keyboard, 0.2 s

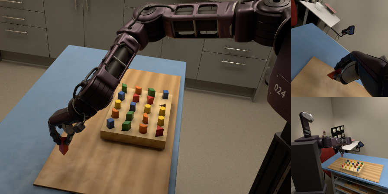R -178 575 585, 0 100 0, -95 0 31, 9, tips 12 27 104, 20 47 106, 5 49 105, -8 34 52, -17 33 47. Base. Camera 675, 5 58 82, 100 -8 0

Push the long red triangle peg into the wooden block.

> d30 r18 w27 q2 x9 thumb 0 2 -1 index 1 -1 -1 middle 1 -1 0 ring 0 0 -1 little 0 0 -1
